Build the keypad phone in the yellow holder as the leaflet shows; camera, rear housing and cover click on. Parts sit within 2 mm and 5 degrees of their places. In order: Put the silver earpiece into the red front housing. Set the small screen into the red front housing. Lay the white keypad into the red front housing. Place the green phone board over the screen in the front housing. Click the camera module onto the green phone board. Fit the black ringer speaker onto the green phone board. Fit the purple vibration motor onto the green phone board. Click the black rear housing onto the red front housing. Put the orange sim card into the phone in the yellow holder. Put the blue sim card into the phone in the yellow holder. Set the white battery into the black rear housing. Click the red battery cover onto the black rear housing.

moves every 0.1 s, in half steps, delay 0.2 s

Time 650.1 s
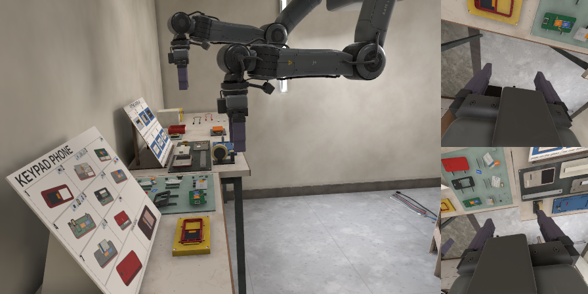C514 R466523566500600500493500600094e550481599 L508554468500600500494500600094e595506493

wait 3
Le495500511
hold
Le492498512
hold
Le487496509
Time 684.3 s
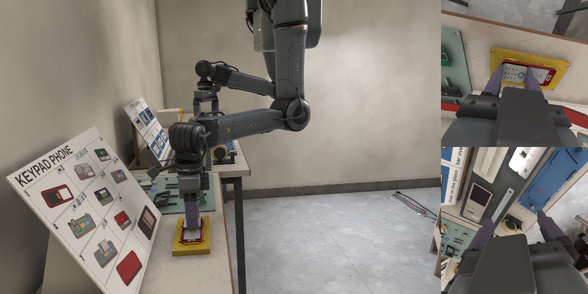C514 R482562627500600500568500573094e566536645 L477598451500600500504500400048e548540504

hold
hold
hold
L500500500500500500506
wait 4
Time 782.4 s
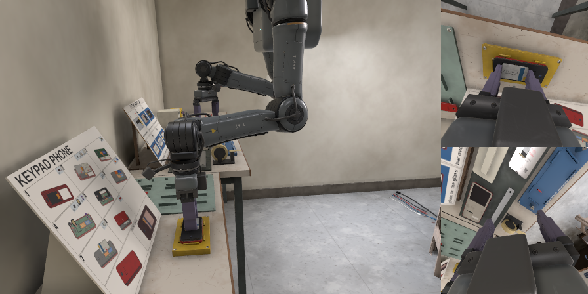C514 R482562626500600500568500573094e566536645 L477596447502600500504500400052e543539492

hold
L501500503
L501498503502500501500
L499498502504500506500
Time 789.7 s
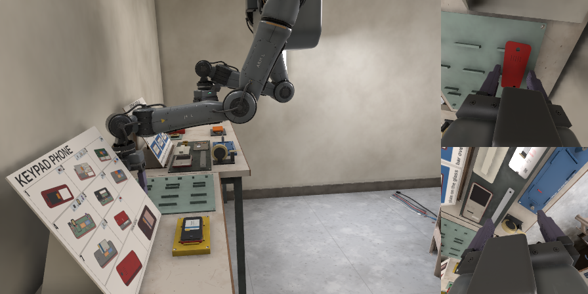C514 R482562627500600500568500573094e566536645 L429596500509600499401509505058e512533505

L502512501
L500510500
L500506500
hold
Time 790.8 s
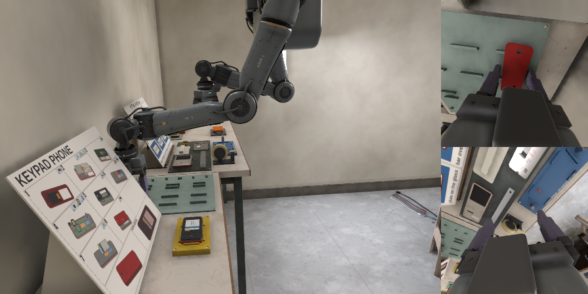C514 R482562627500600500568500573094e566536645 L430600501509600499401509505058e512533506

hold
hold
hold
L500492500
L500486500
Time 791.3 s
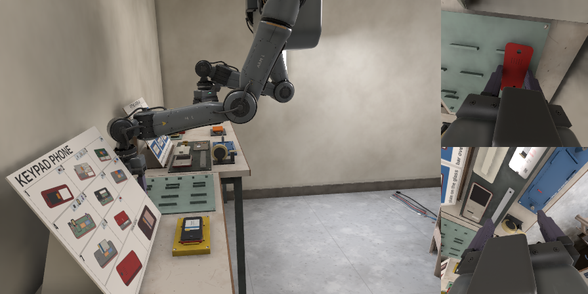C514 R482562627500600500568500573094e566536645 L430600501509600499401509505049e512533506

L500480500
L502474501
L513472501
L528476502
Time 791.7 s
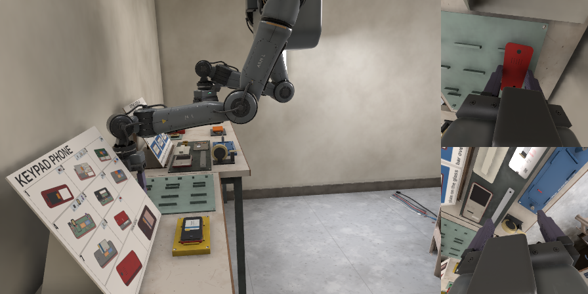C514 R482562627500600500568500573094e566536645 L430596501509600499401509505049e513533506

L552484502501498503500
L574490502500498504500
L596496494500498504500
L604500480500496504500
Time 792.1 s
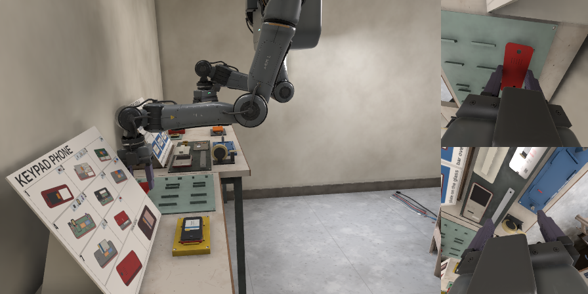C514 R482562627500600500568500573094e566536645 L438591501507600500400507504049e520536503

L600502456500496504500
L585502436502496505500
L564500415499496506500
L547502400498498504500
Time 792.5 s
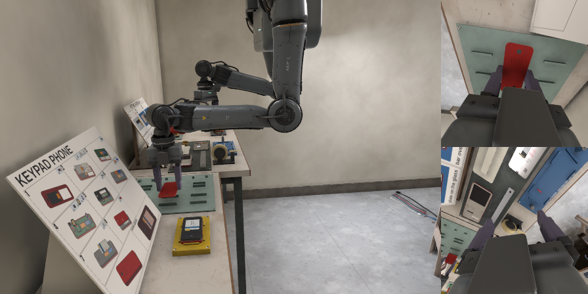C514 R482562627500600500568500573094e566536645 L459591494503600500400503501049e543540498

L530502393499498502500
L521500388500496500500
L518500389
L520502390498498499500
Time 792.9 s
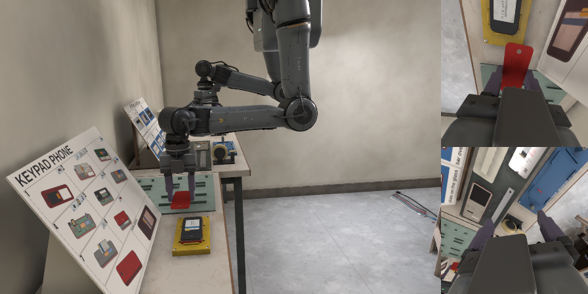C514 R482562627500600500568500573094e566536645 L469591473500600500400500499049e552540501

L525504404497496501500
L529508419
L527512446500498500500
L519514469
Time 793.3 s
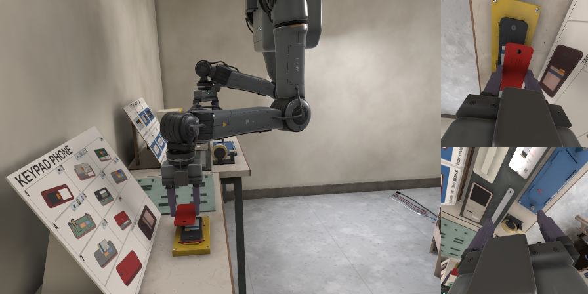C514 R482562626500600500568500573094e566536645 L474592450500600500400500497049e547540500

L509510486
L502506496
hold
hold
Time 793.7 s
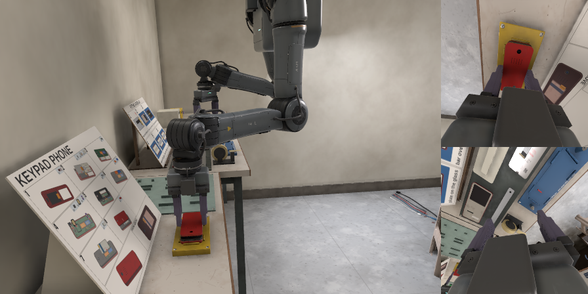C514 R482562627500600500568500573094e566536645 L478594444500600500400500496049e546540501

hold
L501504498501500503500
L502508496
L501510498501500503500
L502508501
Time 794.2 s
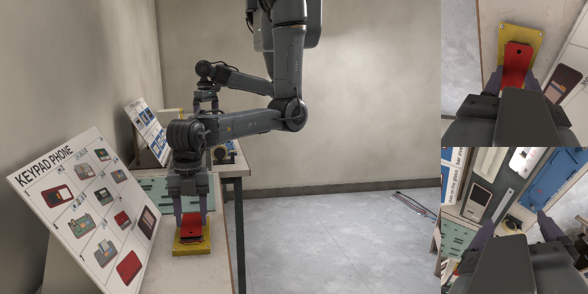C514 R482562626500600500568500573094e566536645 L478595444499600500400499496049e545540501

L501504503
L500504504
L499504506
L499504506498500499500
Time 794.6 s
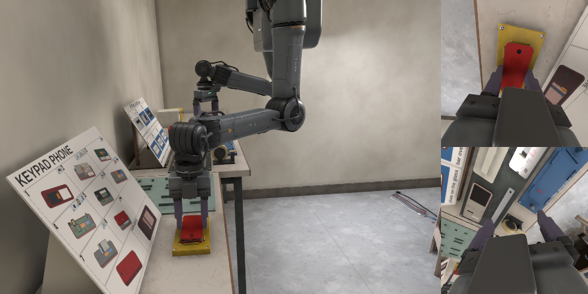C514 R482562626500600500568500573094e566536645 L478596443498600501400498496049e544540503

L497504505
L497500501
L496500500
L496500498499500497500
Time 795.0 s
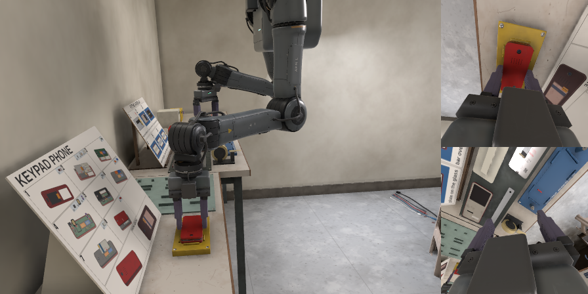C514 R482562626500600500568500573094e566536645 L477596444498600500400498496049e545540503

L499500497
L501500498499500497500
hold
hold
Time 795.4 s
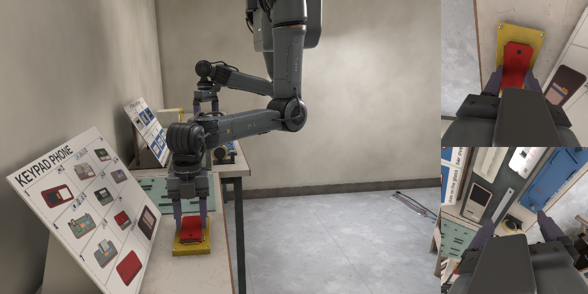C514 R482562627500600500568500573094e566536645 L477597444500600499400500496049e545540501

hold
L502504501
L502508501
L502512501
L503514504
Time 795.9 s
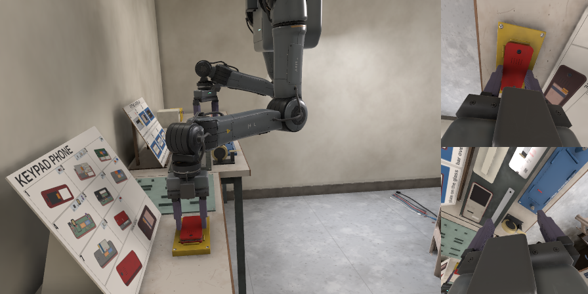C514 R482562626500600500568500573094e566536645 L477597444500600500400500496049e545540501

L503518504
L505520504
L505520504
hold
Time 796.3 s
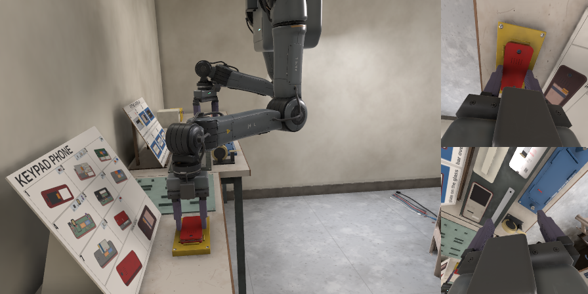C514 R482562626500600500568500573094e566536645 L477597444501600500400501496049e545540501

hold
L504514502
L502510501
L502506501
L500502500
L500500500
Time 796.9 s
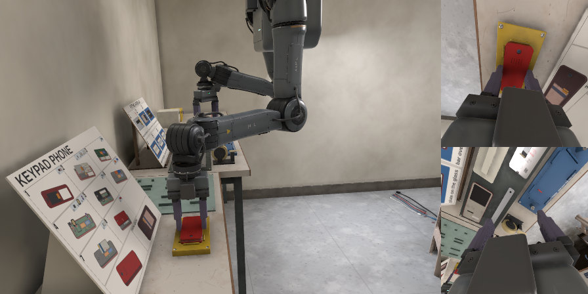C514 R482562626500600500568500573094e566536645 L477597444500600500400500496049e545540501

L500500500500500500510
L500500500500500500506
hold
hold
hold
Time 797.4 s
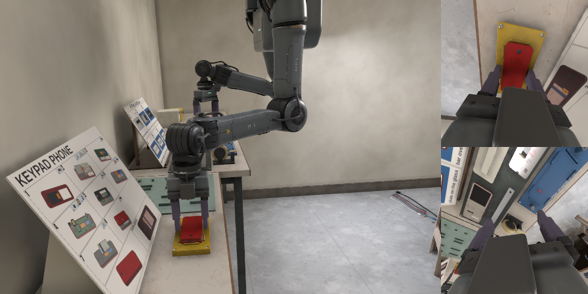C514 R482562627500600500568500573094e566536645 L477597444501600500400501496059e545540501

hold
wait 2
L500488500
L500472500500500500539
L504450502
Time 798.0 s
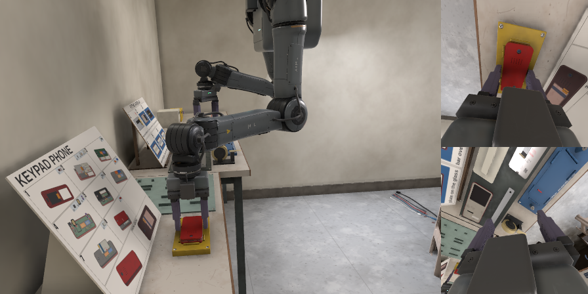C514 R482562627500600500568500573094e566536645 L477597444501600499400501496055e545540501

L510432507
L522428515
L534434522
L543442527
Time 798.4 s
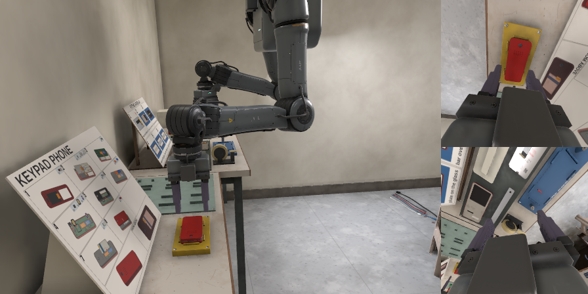C514 R482562626500600500568500573094e566536645 L479584445500600499400500496062e549540497

L543448527
L532460522
L522474515
L510488507
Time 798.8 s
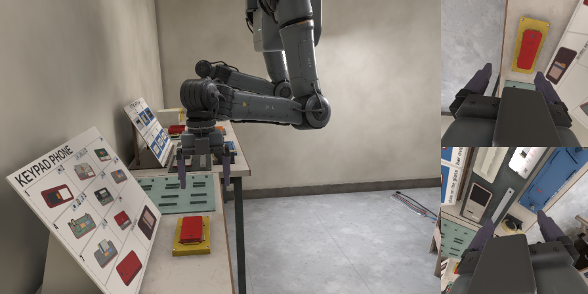C514 R482562627500600500568500573094e566536645 L488572450500600499400500496094e560538495

hold
hold
hold
hold
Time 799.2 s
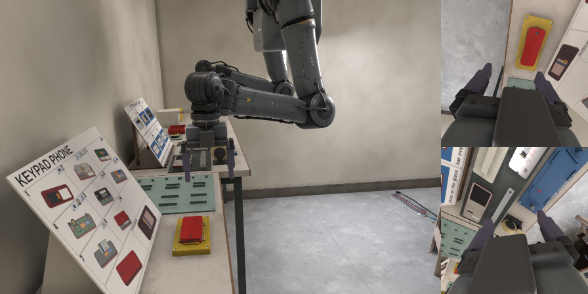C514 R482562627500600500568500573094e566536645 L489569452501600499400501496094e563538495

hold
hold
hold
hold
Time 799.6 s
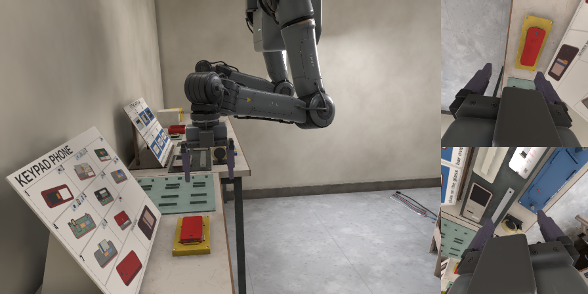C514 R482562627500600500568500573094e566536645 L489569452501600499400501496094e563538495

hold
hold
hold
hold
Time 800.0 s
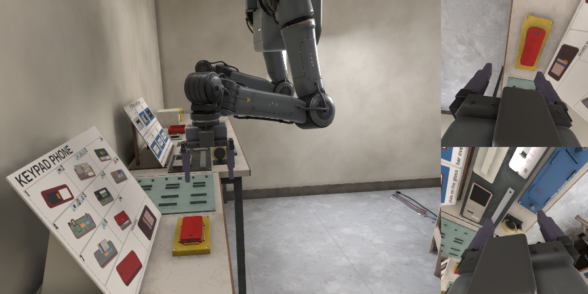C514 R482562627500600500568500573094e566536645 L489569452501600499400501496094e563538495

done
